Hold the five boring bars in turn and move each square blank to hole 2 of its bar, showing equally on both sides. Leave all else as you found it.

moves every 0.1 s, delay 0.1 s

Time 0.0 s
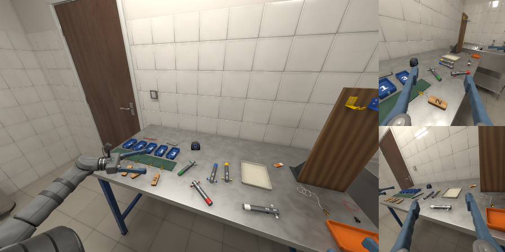C526 R603606290480507598598508519124e607606144 L444610379595514527526510404124e373608279 E529526

hold
E491510
E470534
E446560
E433575
E439568
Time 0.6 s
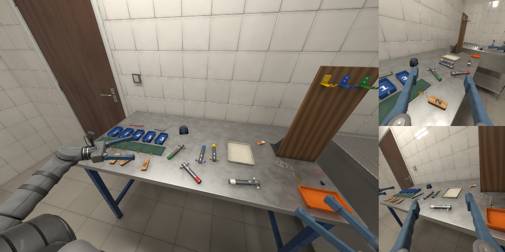C533 R595606303469507595595508531124e617606158 L426609372591514538537510408124e368608264 E519537

E461544
hold
hold
hold
hold
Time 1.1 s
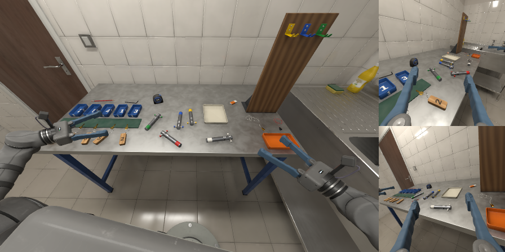C546 R578600322450507586587508549124e629600185 L400604356582514556555510417124e364602238 E511546

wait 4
R501500502501500498500
R502500503503501496500
R503500505504502494500
R503499506505502493500
R504499508507503491500
R505498510508503489500
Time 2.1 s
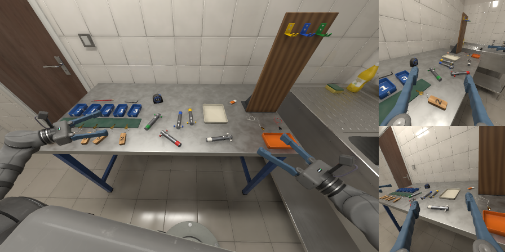C546 R579600324452506588588499548124e630601186 L400604356582514556555510417124e364602238 E511546

R505497511510504487500
R505496513511504485500
R505495514512504484500
R505493515514504482500
R504490515516505480500e495514512
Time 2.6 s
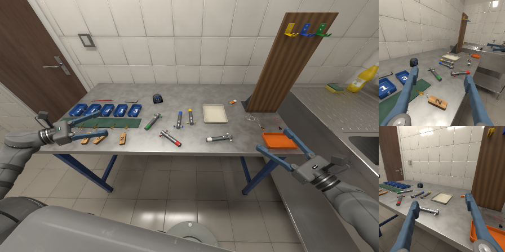C546 R581598330458501591587473541124e629605191 L400604356582514556555510417124e364602238 E511546

R502488515517506478500e496513513
R501486515518506477500e497512515
R499483515520506475500
R496481515521505474500
R492478514523505473500
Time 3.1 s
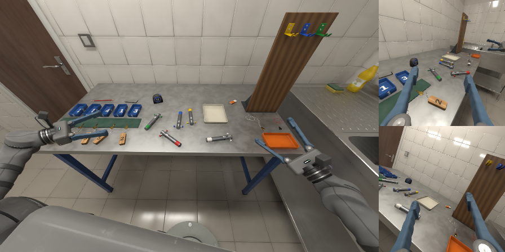C546 R582592337464489593573435521124e627611197 L400604356582514556555510417124e364602238 E511546

R488476513524506471500
R484474511525506470500
R479472509527506469500e496512525
R474472506528505468500e498509527
R468472503530504467500e497509528
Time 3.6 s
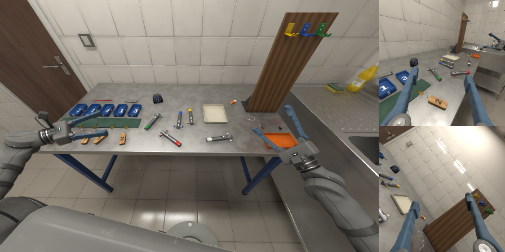C546 R575581342463471588537408485124e626616208 L400604356582514556555510417124e364602238 E511546

R463473500531504466500e498507530
R458474497532504466500e498506531
R453477494533503465500e498505532
R448481491534503464500
R444487489535502464500
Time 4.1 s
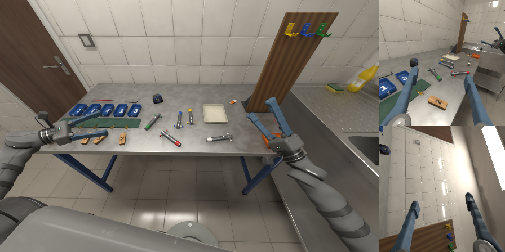C546 R558570341448454572488421441124e624619221 L400604356582514556555510417124e364602238 E511546

R441492486536501464500e499500535
R440499484537501463500e498498536
R439506483538500463500e498497536
R440513483539499463500e499494537
R442520483539498463500e499492537
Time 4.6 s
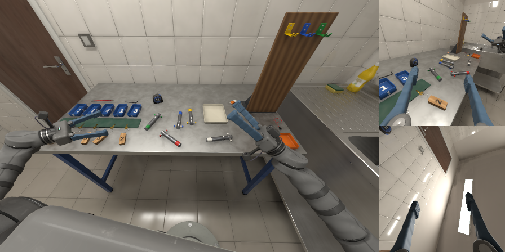C546 R531568335424455547457481412124e622620237 L400604356582514556555510417124e364602238 E511546

R445527484539498463500e499491536
R448533486539497463500e498490536
R452537488540496463500e497489536
R457539490541495464500e496488536
R461541493542494465500e495487536
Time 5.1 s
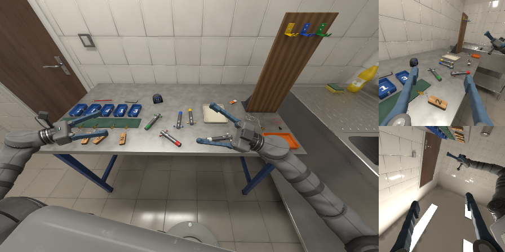C546 R508581328405482524470556423124e620617252 L400604356582514556555510417124e364602238 E511546

R466541496542494466500e493487535
R470540499542493467500e491487535
R474538501542492468500e489487534
R478535505542491470500e488487534
R482531509541490471500e486487533
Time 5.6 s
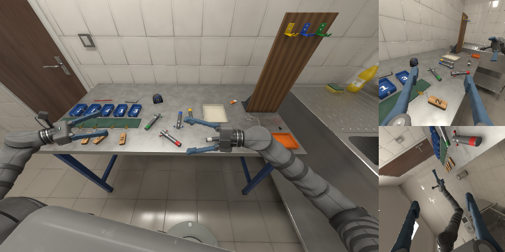C546 R493598327403519513515596475124e615612267 L400604356582514556555510417124e364602238 E511546

R485527512540490472500e485487532
R488524515538490473500e485487530
R491520517536491474500e485487528
R493515519534491475500e485487526
R495511520532492476500e486486524
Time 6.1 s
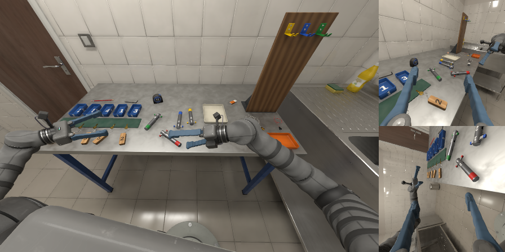C546 R487609333414548520552578535124e609607279 L400604356582514556555510417124e364602238 E511546

R497507521529493478500e486487523
R498504521527494480500e488487520
R499502521525494482500e488488518
R499499520522495483500e489488516
R500497518520496485500e490490514
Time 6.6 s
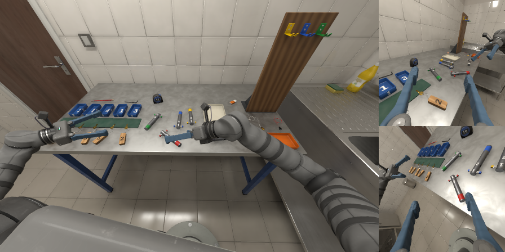C546 R486612342429561535564537567124e603601288 L400604356582514556555510417124e364602238 E511546

R501496516517497486500e491490512
R501496514515497488500e493492510
R501496512512497490500e494493509
R500496509510498492500e495494507
R500496507508499494500e496496505
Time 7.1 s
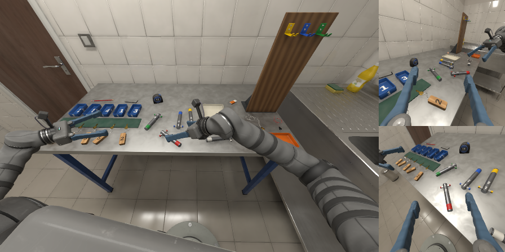C546 R486610349438564546565507576124e600598292 L400604356582514556555510417124e364602238 E511546

hold
R500499502
R500500501501500499500
hold
hold
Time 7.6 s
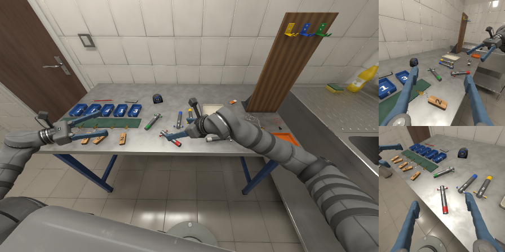C546 R486609350441563550564500576124e599597293 L400604356582514556555510417124e364602238 E511546

R500501500500500500491 L502501500500500501488
R499505501 L512505501499498504500
R498510502500500500478 L525511501498496507471
R496516503 L538517502496494511500
R495519504500500500472 L546522503494493513460
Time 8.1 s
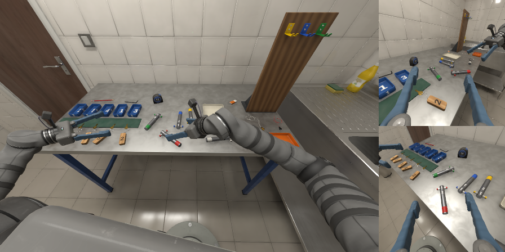C546 R486612351441564550564500577106e599599293 L405606356579519558557511419124e364602235 E511546

R495520504 L549524503492493514460
R495520504500500501486 L550524503491492513460
R494520504 L550524503489492513500
R494521505500500500487 L551524503488491512460e480464528
R493520506 L551524504486491510460e482465542
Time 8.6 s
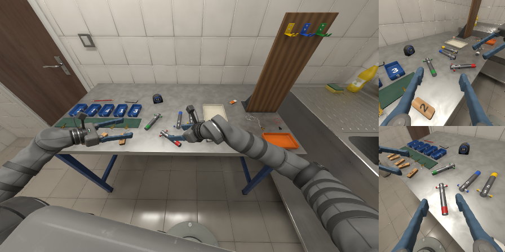C546 R483620353441563550564500577070e596604290 L426617358566542562564513424084e358592239 E511546

R494520506500500500487 L549524504486491509460e489474552
R494517506 L543522505487491507460e495481555
R494516505 L536520505487492505460e502491551
R493514505500500500491 L531519506488492504463e511511544
R493513505 L528520508488492503500e519527539
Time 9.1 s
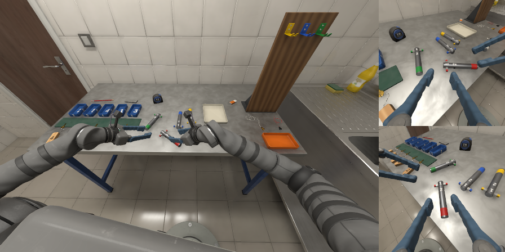C546 R480628355441563550564500577044e593607289 L446627360553561559572506431044e357586261 E511546

R494511505 L525518508489493503500
L517512506
R498503501
R500501500 L502502500499500500500
hold
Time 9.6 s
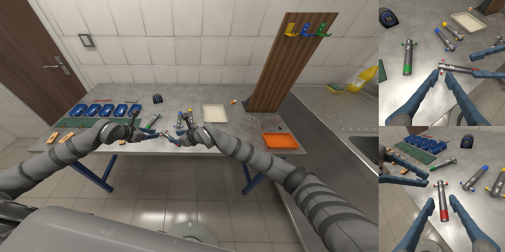C546 R479632356441563550564500577040e591609289 L454632363546569556577500436018e363594270 E511546

hold
hold
hold
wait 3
R496513503 L505513506
R493525505 L510525512
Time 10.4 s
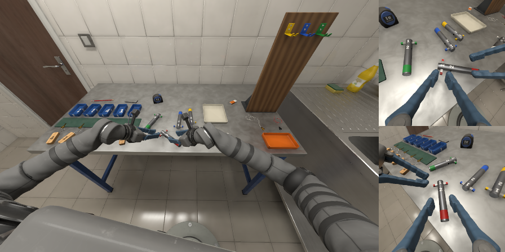C546 R478633357441563550564500577040e591609289 L454633363546569555577500436018e363595270 E511546

R493528505 L511527513
R496520503 L509520510
R498511500 L505510505
hold
hold
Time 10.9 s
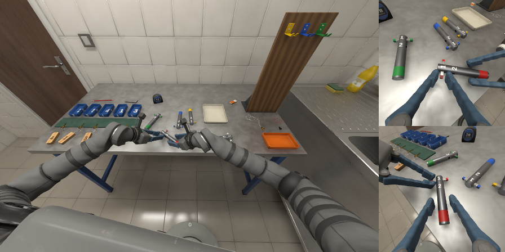C546 R477641358441564550564500577040e588613287 L458641367547569555577500436018e369602272 E511546

R500500500
R500500500500500500472 L500501500500500500482
hold
hold
L500500500
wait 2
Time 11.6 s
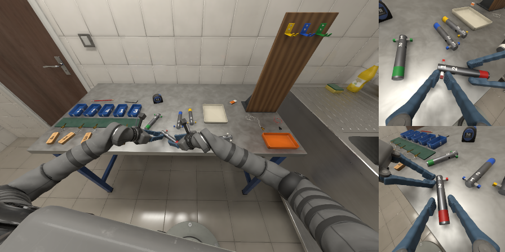C546 R477641358441564550564500577024e588613287 L458642367546569555577500436007e369603272 E511546

hold
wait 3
L496500496
L492500491
L486500485
L483500481
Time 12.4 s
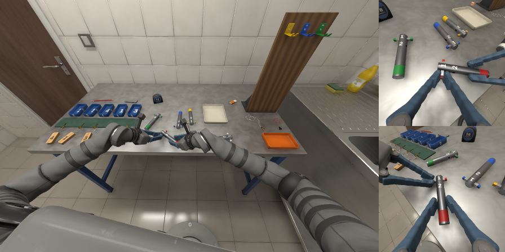C546 R477641358441564550564500577024e588613287 L456642365547569555576500435006e366600269 E511546

L484500481
L486500484
L492500489
L498500492
L508500490
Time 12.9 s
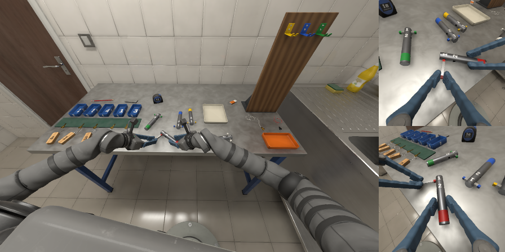C546 R477641358441563550564500577024e588613287 L450642358547569555576500436006e361594263 E511546

L515500487
L517500487
L515499490
hold
hold
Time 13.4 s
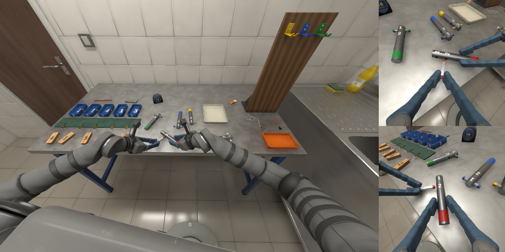C546 R477641358441563550564500577024e588613287 L456641354546569555577500436006e363598263 E511546

hold
hold
L500500500
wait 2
L501500501
L502500501500499500500
L503500503
L504500504
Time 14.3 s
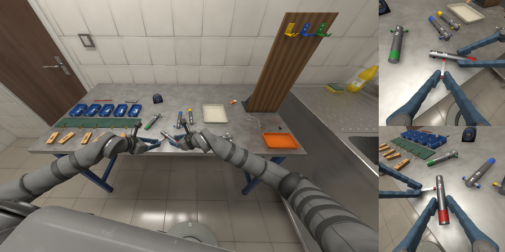C546 R477641358441563550564500577024e588613287 L457641354546569556577500436006e364599263 E511546

hold
hold
hold
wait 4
L505500506
L511500513
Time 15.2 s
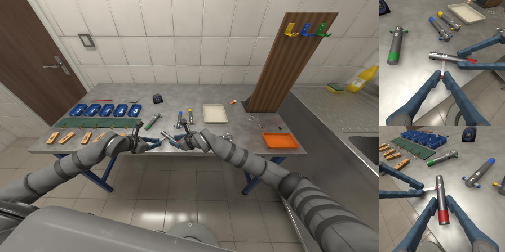C546 R477641358441564550564500577024e588613287 L458641355546569556577500436006e365600264 E511546

L515500518
L516500519
L512500514
L507500509
hold
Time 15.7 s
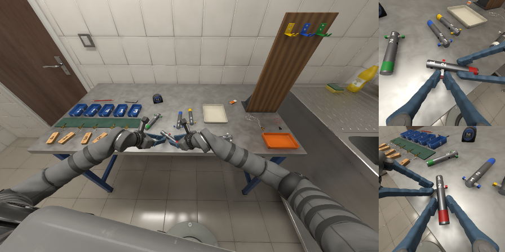C546 R476641358441564550564500577024e588613287 L463641361546569556577500436006e371606271 E511546

R500500500500500500516 L501500501500500500511
hold
hold
hold
hold
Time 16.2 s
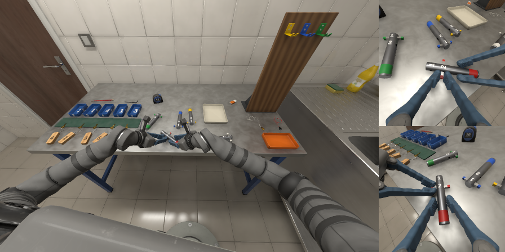C546 R476641358441564550564500577040e588613287 L464641362546569556577500436018e371606272 E511546

hold
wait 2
R504486498 L497488497
R506474498500501500500 L492477495500499499500
R501465511500502501500 L483468500501496499500
R493468527500503501490 L475468509501493499510
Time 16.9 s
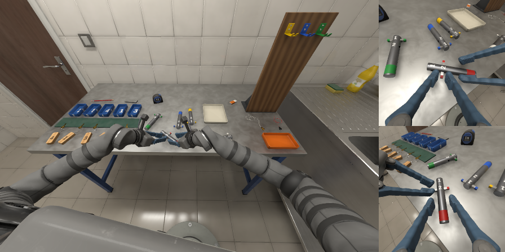C546 R478634358441563550565500576040e589610289 L461635361545569557578500438018e368602271 E511546

R485476542500504500500 L468474521502491499500
R480485549501505500486 L465482530502490499515
R477493552501505500500 L464491535502490499500
R476498553501505500481 L465496539501490499504
R475503553501505500500 L468502540501490499500
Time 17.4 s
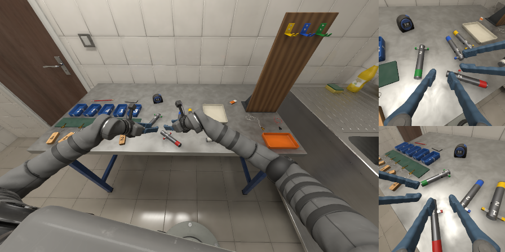C546 R469628379444563554570500572040e574603299 L447628373538567564586500449036e365597272 E511546

R474507551501505501478e455480517 L471505542502490499504
R476512545501504501500e459479515 L479510538502491499500
R480513536501504501500e466478513 L486513533502492500500
R488510523e477486507 L494511520
R494505511e489493503
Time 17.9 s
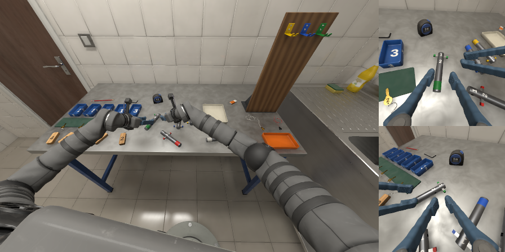C546 R459632397447562557574501568018e557594305 L438632389530565569592500460040e370602276 E511546

R499502503
hold
hold
L500500500
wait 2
L501512505500499500500
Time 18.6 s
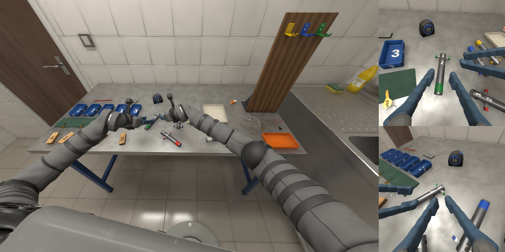C546 R459632398447562558574501567018e557594305 L438632389530565570592500461040e371603276 E511546

L502523509
L503526508
L502519504
L501511501
hold
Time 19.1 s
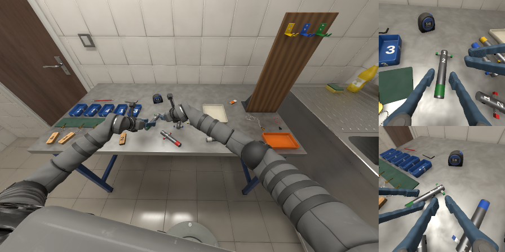C546 R459632398447562558574501567018e557594305 L439640392529565570592500462040e374608277 E511546

hold
hold
L500500500500500500472
hold
hold
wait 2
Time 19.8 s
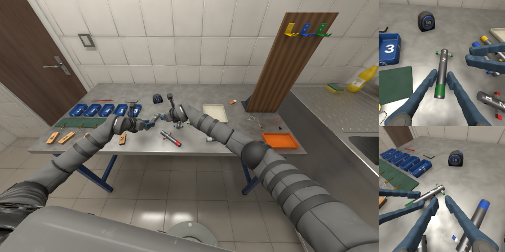C546 R459632398447562558574501567018e557594305 L438641392529565570592500462024e374608276 E511546

hold
L499500501500503500500
L497500502500509500500
L495500504500515500500
L494500505501517500500
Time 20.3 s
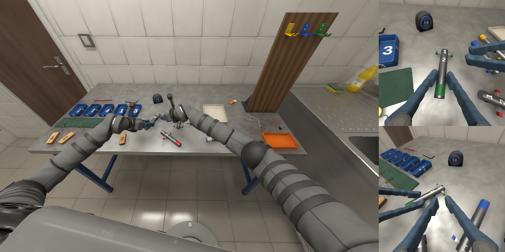C546 R459632398447562558574501567018e557594305 L438641392536565567588500453024e372605277 E511546

R498504502 L493500505501517500500
R495512506 L493500506500517500500
R493516507500500499500 L493500506500517500500
R494514507 L493500506500517500500
R496508505e492497501 L495499505501514500500
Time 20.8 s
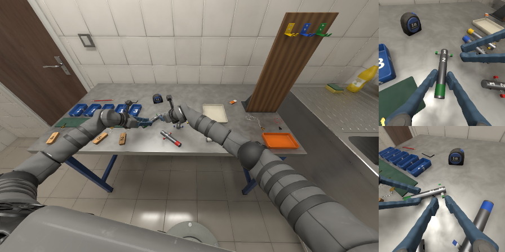C546 R457636400447562558574500567018e552594305 L435641395553565555572499431024e370598281 E511546

R498504502e497497501
Re500498501
hold
hold
hold
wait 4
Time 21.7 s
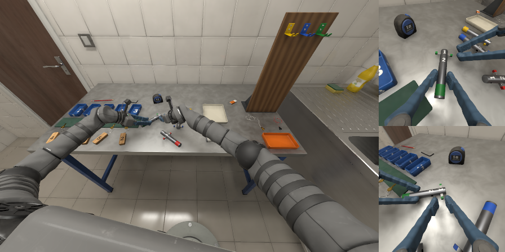C546 R457637400447562558574500567018e552593305 L434641395556565551568500426024e370598283 E511546

hold
L500498501
hold
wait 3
R495506507
R489512513500499500500
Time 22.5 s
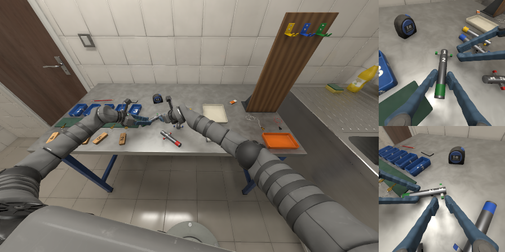C546 R456638401447562558574500567018e551593305 L434641396556565551568500426024e370598283 E511546

R487512515
R490508511
R495503506
R498501503
hold
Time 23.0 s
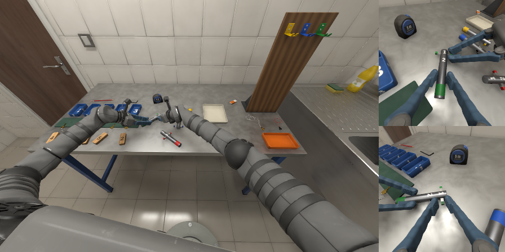C546 R453641405447562557573500568018e541591304 L434641396556565551568500426024e370598283 E511546

hold
hold
R500500500500500500482
hold
hold
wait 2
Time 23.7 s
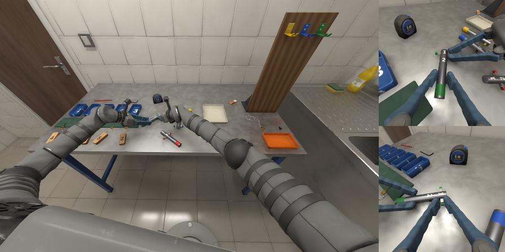C546 R453641405447562557573500568007e541590304 L434641396556565551568500426024e370598283 E511546

hold
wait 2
R504500496
R508500491
R514500485
R518500481 L500499500500500500500
